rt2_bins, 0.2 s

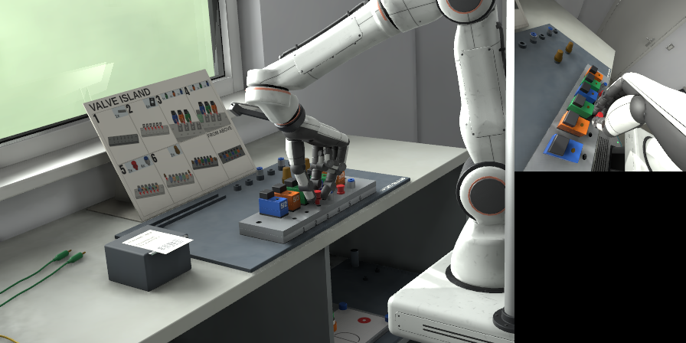R 458 3 69, -2 -2 -100, -9 -100 3, 4, tips 21 52 176, 33 73 177, 9 80 178, -15 61 79, -31 59 72. Base. Camera -564 1422 656, 61 -74 -29, -78 -62 -8

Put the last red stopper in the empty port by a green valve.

0 128 128 124 128 128 128 255 128 128 128 128 128 128 128 128 128 128 128 128 128 128 128 128 128 128
